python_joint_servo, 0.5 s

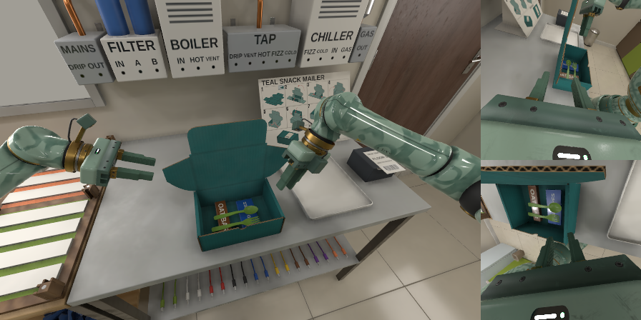R joints 66 55 -52 108 129 -107 66, 465 -216 931, -6 44 -90, 23 -87 -44, 27. L joints 72 44 -59 84 -77 77 -86, 554 118 983, -2 -89 -45, -100 0 4, 44. Torso joints 274. Base. Head -14 42. Camera 174 -20 1315, 72 -18 -67, -24 -97 0
right.servo_j([1.152, 0.958, -0.903, 1.882, 2.253, -1.860, 1.155])
right.gripper.move(0.027)
left.servo_j([1.252, 0.767, -1.036, 1.472, -1.339, 1.344, -1.508])
left.gripper.move(0.044)
torso.move(0.274)
base.move(0.000, 0.000, 0.000)
head.move(-0.243, 0.735)

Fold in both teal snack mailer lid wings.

right.servo_j([1.127, 1.075, -0.908, 1.624, 2.503, -1.660, 1.534])
left.servo_j([1.250, 0.746, -1.036, 1.485, -1.350, 1.311, -1.485])
